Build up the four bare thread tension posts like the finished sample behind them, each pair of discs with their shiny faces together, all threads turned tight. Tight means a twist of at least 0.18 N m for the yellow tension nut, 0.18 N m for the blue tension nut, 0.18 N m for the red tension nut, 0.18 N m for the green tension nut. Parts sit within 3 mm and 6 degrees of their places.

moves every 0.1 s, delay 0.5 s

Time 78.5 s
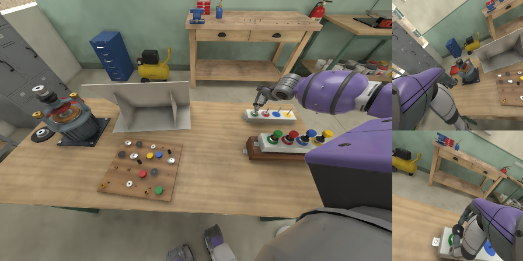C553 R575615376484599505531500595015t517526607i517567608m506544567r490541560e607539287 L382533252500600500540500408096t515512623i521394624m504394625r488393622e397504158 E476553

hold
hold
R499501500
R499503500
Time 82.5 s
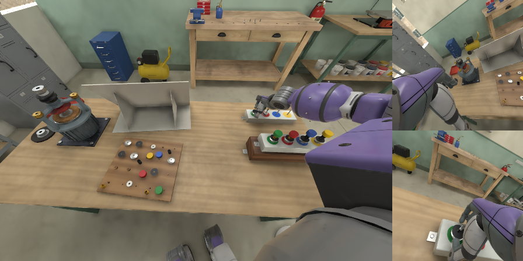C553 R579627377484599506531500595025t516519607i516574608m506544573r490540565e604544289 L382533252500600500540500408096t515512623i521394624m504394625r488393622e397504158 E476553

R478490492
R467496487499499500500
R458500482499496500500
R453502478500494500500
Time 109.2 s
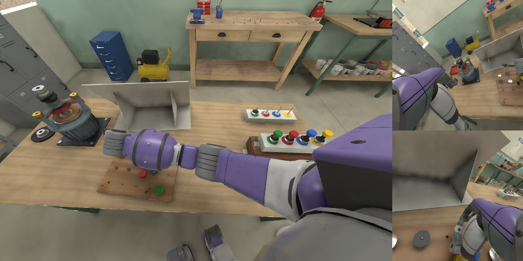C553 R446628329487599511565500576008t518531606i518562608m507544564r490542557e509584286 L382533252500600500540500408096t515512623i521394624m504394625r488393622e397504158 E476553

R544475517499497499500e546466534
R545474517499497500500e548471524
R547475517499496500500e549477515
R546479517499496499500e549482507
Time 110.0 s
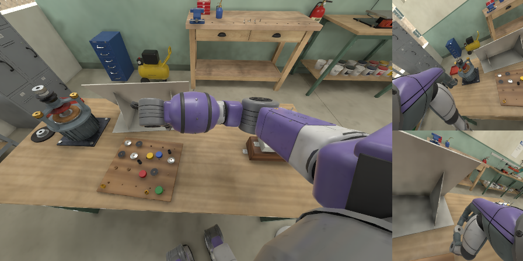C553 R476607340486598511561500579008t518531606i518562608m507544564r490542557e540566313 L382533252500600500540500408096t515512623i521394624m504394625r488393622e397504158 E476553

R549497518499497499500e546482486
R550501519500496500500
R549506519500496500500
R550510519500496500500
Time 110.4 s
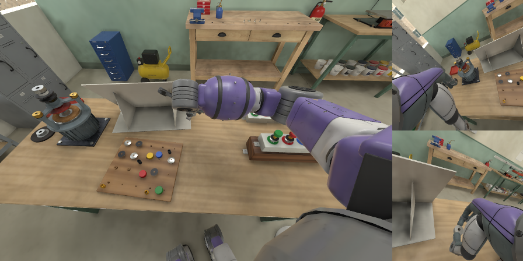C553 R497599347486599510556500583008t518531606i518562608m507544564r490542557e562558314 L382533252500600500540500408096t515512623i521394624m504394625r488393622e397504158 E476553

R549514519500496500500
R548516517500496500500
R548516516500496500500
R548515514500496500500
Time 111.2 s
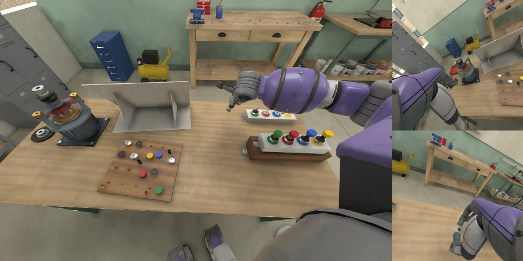C553 R539605362485599507546500589008t518531606i518562608m507544564r490542557e597545298 L382533252500600500540500408096t515512623i521394624m504394625r488393622e397504158 E476553

R552506509500496500500
R553504507500496500500
R552504506500496500500
R552503506501497500500
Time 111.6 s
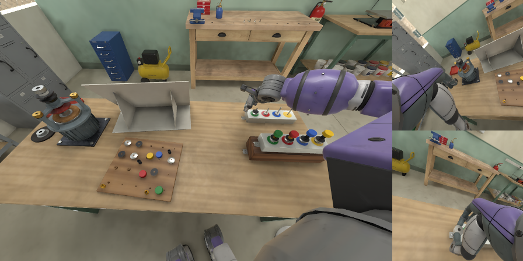C553 R561610368485599507541500591008t518531606i518562608m507544564r490542557e605538289 L382533252500600500540500408096t515512623i521394624m504394625r488393622e397504158 E476553

R554502505500497500500
R554500505
R554501504
R549502504501499500500
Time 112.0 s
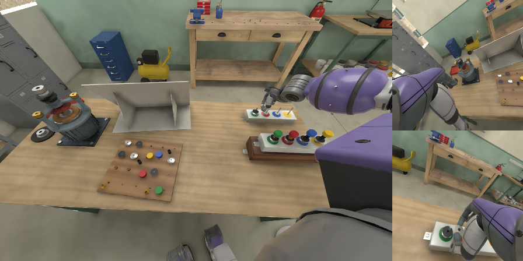C553 R584613371485599505535501594008t518531606i518562608m507544564r490542557e610532284 L382533252500600500540500408096t515512623i521394624m504394625r488393622e397504158 E476553

R543503503t500501500i501494497
R530505502
R518507502
R507506501
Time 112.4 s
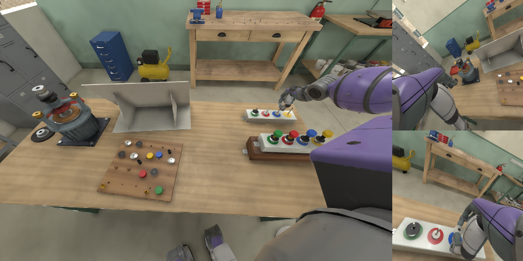C553 R607614373484599505532501595008t518531606i518562608m507544564r490542557e611530282 L382533252500600500540500408096t515512623i521394624m504394625r488393622e397504158 E476553

R502503500500500499500
hold
hold
hold
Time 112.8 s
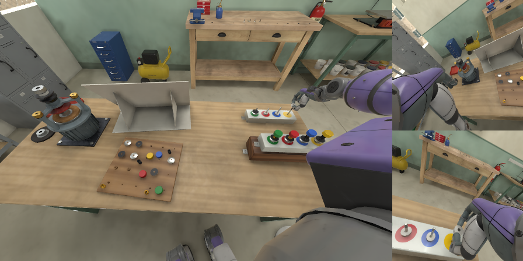C553 R623615374484599505531500595008t518530607i518561608m507544564r490542557e610533283 L382533252500600500540500408096t515512623i521394624m504394625r488393622e397504158 E476553

R500501500
R500502500
R499503500
R499503500
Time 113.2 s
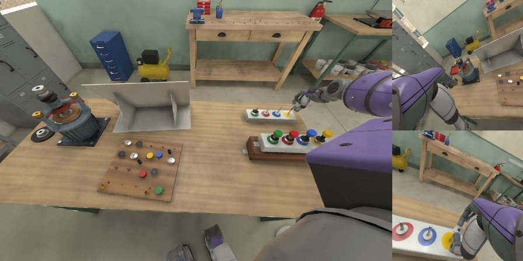C553 R624617374484599505531500595008t518530607i518561608m507544564r490542557e609535284 L382533252500600500540500408096t515512623i521394624m504394625r488393622e397504158 E476553

R500503500
R501503500
R500503500
R500504500
R500504500
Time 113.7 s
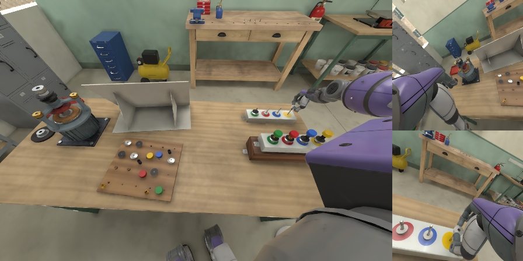C553 R624617374484599505531500595008t518530607i518561608m507544564r490542557e609535284 L382533252500600500540500408096t515512623i521394624m504394625r488393622e397504158 E476553

R500503500
R500503500
R500503500
R500504500
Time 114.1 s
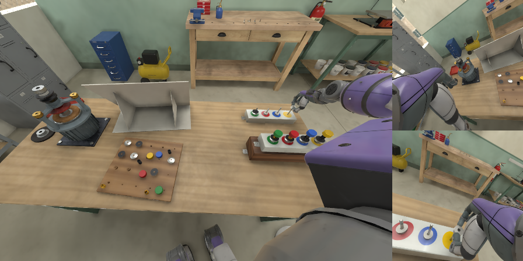C553 R624618374485599506531500595008t518530607i518561608m507544564r490542557e609536285 L382533252500600500540500408096t515512623i521394624m504394625r488393622e397504158 E476553

R500504499t499502498i501495498
R500504499
R500503500
R500504500
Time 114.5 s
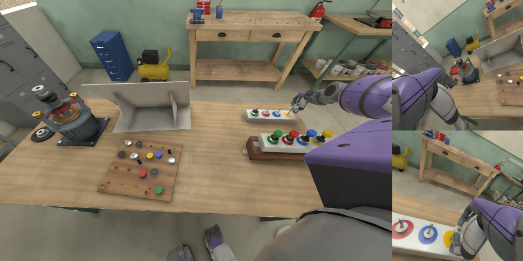C553 R624620374484599505531500595008t518530607i518561608m507544564r490542557e608537285 L382533252500600500540500408096t515512623i521394624m504394625r488393622e397504158 E476553

R500506500
R500507500
R500506500
R500505500
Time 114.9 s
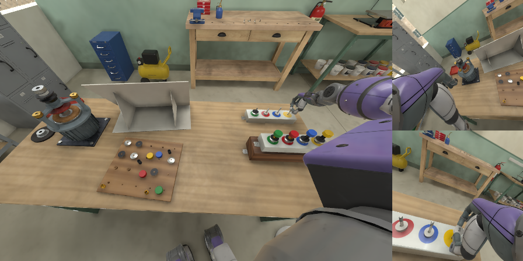C553 R624621374484599506531500595008t518530607i518562608m507544564r490542557e608538285 L382533252500600500540500408096t515512623i521394624m504394625r488393622e397504158 E476553

R500505500
R500506500
R500506500
R500506500
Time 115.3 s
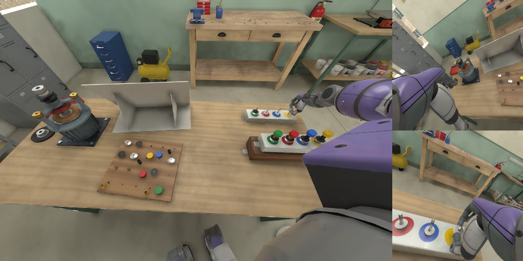C553 R624624374484599505531500595008t518530606i518562608m507544564r490542557e607540286 L382533252500600500540500408096t515512623i521394624m504394625r488393622e397504158 E476553

R500506500
R500506500
R500506500
R500505500
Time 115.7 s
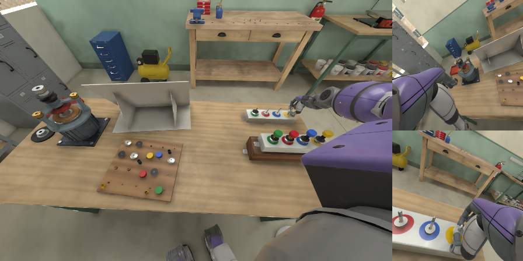C553 R624626374484599505531500595008t518530606i518562608m507544564r490542557e607542287 L382533252500600500540500408096t515512623i521394624m504394625r488393622e397504158 E476553

R500505500
R500504500
R500503500e498499503
hold
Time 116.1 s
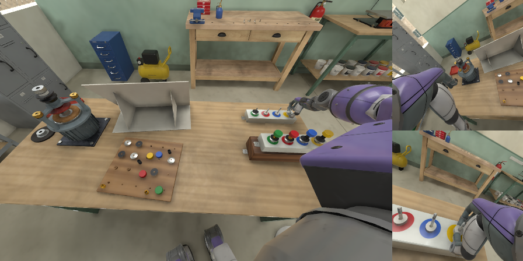C553 R624629374484599505531500595008t518530606i518562608m507544564r490542557e606544287 L382533252500600500540500408096t515512623i521394624m504394625r488393622e397504158 E476553

hold
hold
Rt500501499i501497498
Rt500501500i500499500
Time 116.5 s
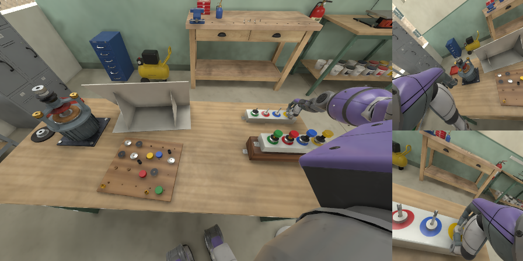C553 R624631374485599505531500595008t518530606i518562608m507544564r490542557e605546288 L382533252500600500540500408096t515512623i521394624m504394625r488393622e397504158 E476553

Rt500499500i500501500
Rt500498500i500502500
Rt500497500
Rt500497501i500502500
Rt499493501i499508500m500499503r500499502
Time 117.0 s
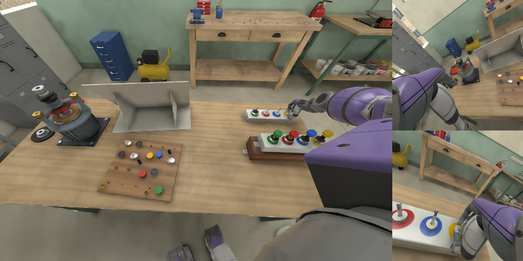C553 R624631374484599505531500595008t518530606i518562608m507544564r490542557e604545288 L382533252500600500540500408096t515512623i521394624m504394625r488393622e397504158 E476553

Rt498490501i498511499m500500506r500499505
Rt499493500m500499507r500499506
Ri499504500m500500506r500499505
Rt500499499m500500504r500499504
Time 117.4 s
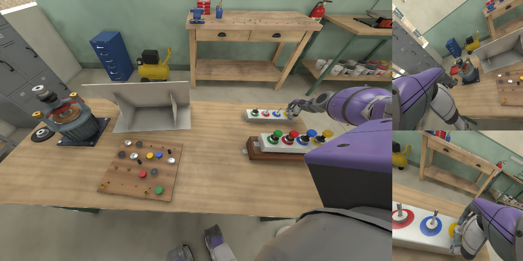C553 R624631374485599505531500595011t518528607i518564608m507544564r490542557e605545288 L382533252500600500540500408096t515512623i521394624m504394625r488393622e397504158 E476553

hold
R500498500
R500492500m500500501
R500482500
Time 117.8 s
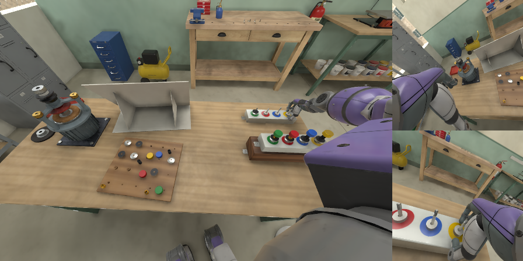C553 R624631374485599505531500595025t516519608i516574607m507544570r490541562e605545288 L382533252500600500540500408096t515512623i521394624m504394625r488393622e397504158 E476553

R500471500
R498465499
R492469499
R483478499
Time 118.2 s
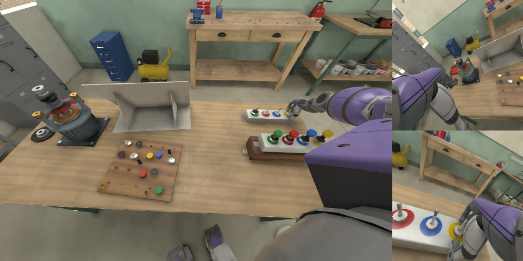C553 R624631374484599505531500595026t516518607i516575608m507544574r490540566e605545288 L382533252500600500540500408096t515512623i521394624m504394625r488393622e397504158 E476553

R470489498
R459496497499499501500
R450498497500498501500
R447499497500497500500
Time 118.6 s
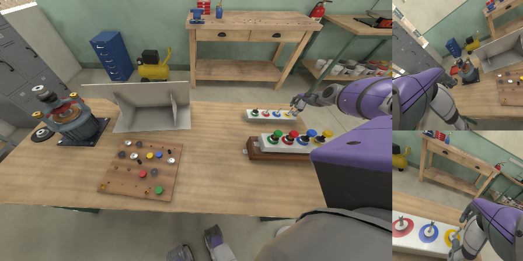C553 R624620374485599506531499595026t516518607i516575608m507544574r490540566e608536285 L382533252500600500540500408096t515512623i521394624m504394625r488393622e397504158 E476553

R445500495500496500500
R445500495500496500500
R447500494500495500500
R447501492500494501500
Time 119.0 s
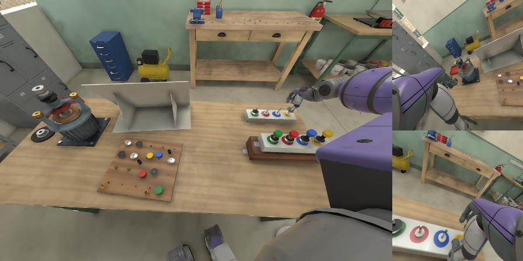C553 R612614373484599505530500595026t516518607i516575608m507544574r490540566e611531282 L382533252500600500540500408096t515512623i521394624m504394625r488393622e397504158 E476553

R448501491500494501500
R448502490500494500500
R446502489500494500500
R447502488499494500500
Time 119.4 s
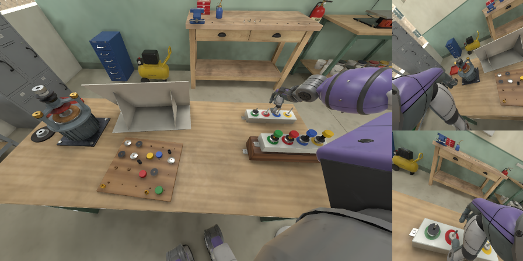C553 R589614372485599504526500597026t516518607i516575608m507544574r490540566e611531283 L382533252500600500540500408096t515512623i521394624m504394625r488393622e397504158 E476553

R448503486499495500500e488513514
R449503485500495500500
R448503484500494501500
R450504483500494501500
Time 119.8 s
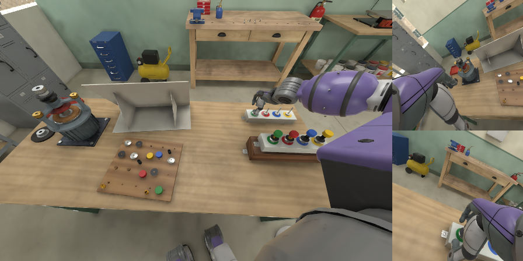C553 R566614368484599503517500599026t516518607i516575608m507544574r490540566e608535286 L382533252500600500540500408096t515512623i521394624m504394625r488393622e397504158 E476553

R450504482500494500500
R450504481500494500500
R450504480500494500500
R450504479500494500500e473519515
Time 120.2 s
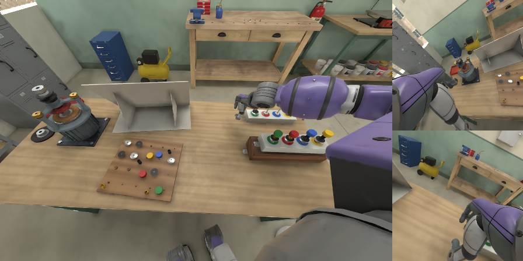C553 R543615362484599502509500600026t516518607i516575608m507544574r490540566e603541292 L382533252500600500540500408096t515512623i521394624m504394625r488393622e397504158 E476553

R449504479500494500500e470519516
R449504479500494500500e467520514
R451505479499495500500e465520512
R451503480500495500500e463518511
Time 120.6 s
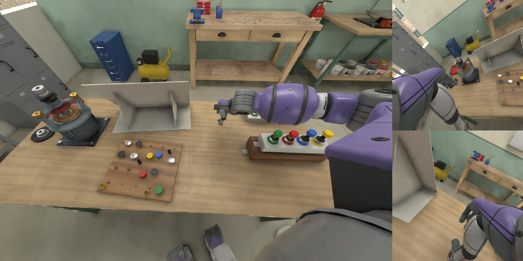C553 R521617355483599500500500600026t516518607i516575608m507544574r490540566e595550297 L382533252500600500540500408096t515512623i521394624m504394625r488393622e397504158 E476553

R449504479500494500500
R451504480500494500500
R451504480500494501500
R451504480500495500500e458512504
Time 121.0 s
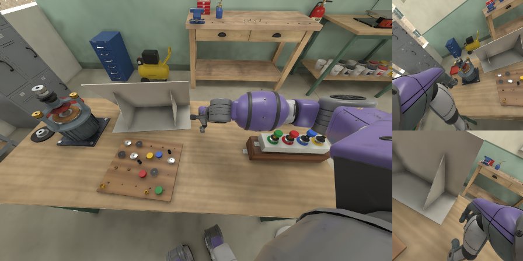C553 R500618346484599499491500600026t516518607i516575608m507544574r490540566e583558304 L382533252500600500540500408096t515512623i521394624m504394625r488393622e397504158 E476553

R450505479500494500500e454510503
R449504479500494500500e454509500
R450504479500495500500e454508496
R451504480500497501500e454506493
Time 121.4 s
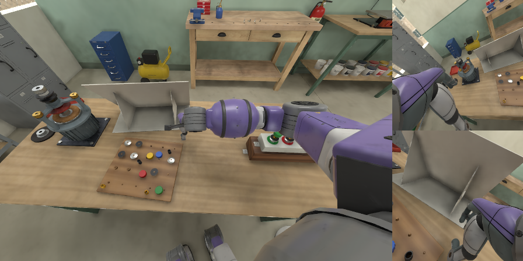C553 R478620337484599497483500599026t516518607i516575608m507544574r490540566e566567308 L382533252500600500540500408096t515512623i521394624m504394625r488393622e397504158 E476553

R451504480500498501500e453506490
R453506480e454505488
R458510482500499500500e458504486
R468513486e468503485
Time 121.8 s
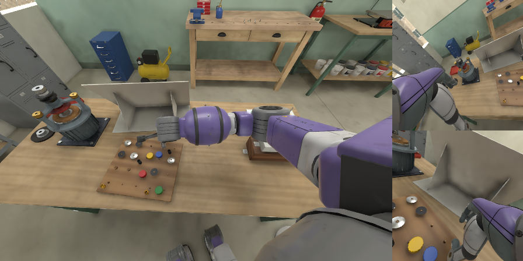C553 R456622329484599496475500597026t516518607i516575608m507544574r490540566e546571309 L382533252500600500540500408096t515512623i521394624m504394625r488393622e397504158 E476553

R481514492e481504488
R492511497e492504493
R498507499e498503497
hold
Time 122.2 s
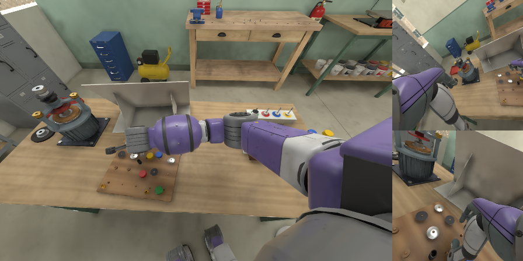C553 R435624320484599495471500596026t516518607i516575608m507544574r490540566e526574305 L382533252500600500540500408096t515512623i521394624m504394625r488393622e397504158 E476553

hold
R500503499
R500506499
R501511499
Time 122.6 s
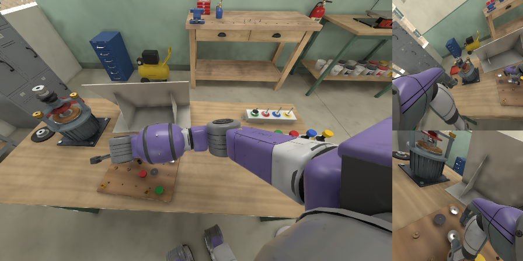C553 R426629316485599495471501596026t516518607i516575608m507544574r490540566e516575301 L382533252500600500540500408096t515512623i521394624m504394625r488393622e397504158 E476553

R501514499
R500513499
R500509499
R500504500
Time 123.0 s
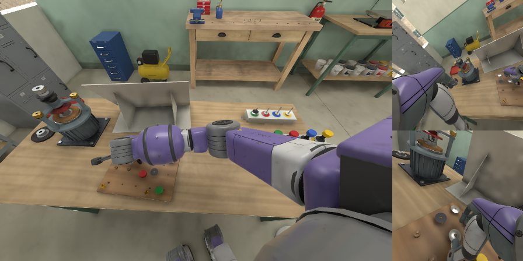C553 R426631316484599495471500596026t516518607i516575608m507544574r490540566e516576300 L382533252500600500540500408096t515512623i521394624m504394625r488393622e397504158 E476553

hold
R500500500
hold
Rt500503500i500497500
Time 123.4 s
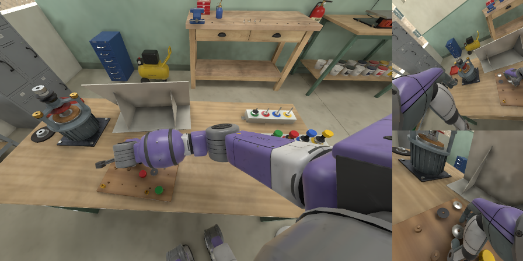C553 R426636316484599495471501596026t516518607i516575608m507544574r490540566e516578298 L382533252500600500540500408096t515512623i521394624m504394625r488393622e397504158 E476553

Rt501505500i501495500
Ri501495500
Rt500503500i501495500
Ri501495500
Rt500502500i500495500
Rt500503500i499500500
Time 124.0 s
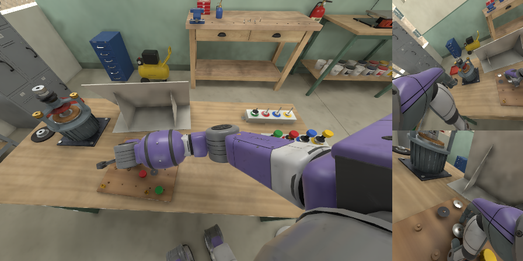C553 R426637316484599495471500596024t517520607i516573608m507544574r490540566e516578298 L382533252500600500540500408096t515512623i521394624m504394625r488393622e397504158 E476553

Rt501504500
Rt500501500i500499499
Rt500500499i501495498m500500499r500500499
Rt500501499i501493498m500500497r500500497
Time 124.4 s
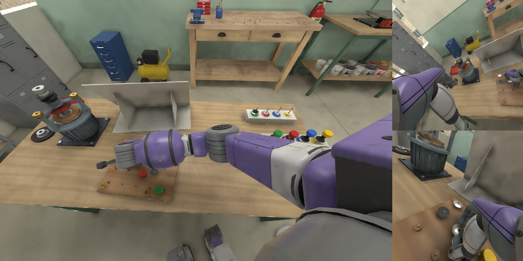C553 R426637316484599495471500596017t517524607i518568608m507544574r490540566e516578298 L382533252500600500540500408096t515512623i521394624m504394625r488393622e397504158 E476553

R500498500t500502499i501495499
R500495499t500503499i501495499m500500497r500500497
R500492499m500500497r500500497
R500490500m500500497
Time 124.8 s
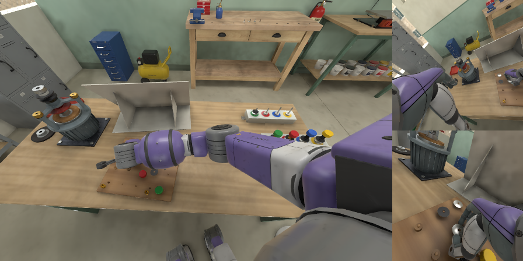C553 R426637316484599495471500596015t517526607i517568608m507544574r490540566e516578298 L382533252500600500540500408096t515512623i521394624m504394625r488393622e397504158 E476553

R500490500t500502499i500496498m500500497r500500497
R500490500t500501499i500497499m500500497r500501498
R500492501m500500499e500495505
R500494501r500501501
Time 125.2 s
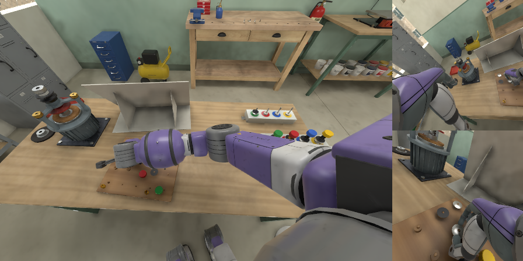C553 R426635316484599495471500596014t517526606i517567608m507544571r490540562e516578298 L382533252500600500540500408096t515512623i521394624m504394625r488393622e397504158 E476553

R500497500m500500501
R500499500
hold
hold
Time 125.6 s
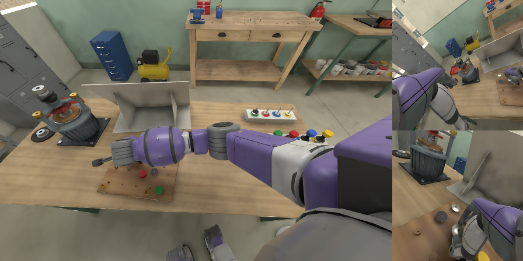C553 R426631316484599495471500596014t517526607i517566608m507544567r490541559e517577299 L382533252500600500540500408096t515512623i521394624m504394625r488393622e397504158 E476553

Re500505495
Re502514487
Re502520480
Re501522477
Re499521475
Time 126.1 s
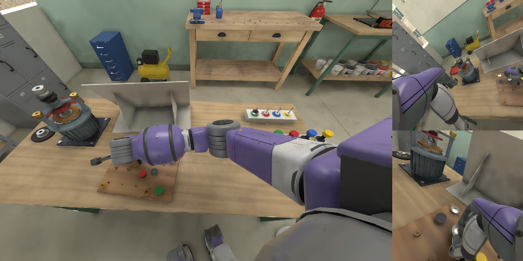C553 R426630316484599495471500596014t517526607i517567608m507544568r490541560e516576300 L382533252500600500540500408096t515512623i521394624m504394625r488393622e397504158 E476553

Re498519474
Re498513479
hold
hold
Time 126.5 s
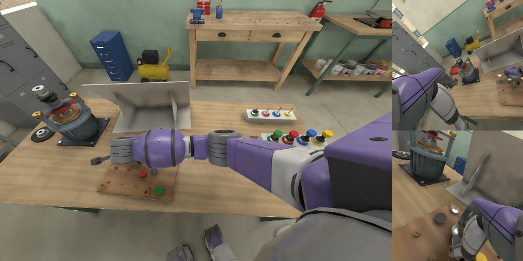C553 R426630316484599494471501596014t517526607i517567608m507544568r490541560e517581296 L382533252500600500540500408096t515512623i521394624m504394625r488393622e397504158 E476553

R503495501
R508489503
R520484509
R531482514500501500500
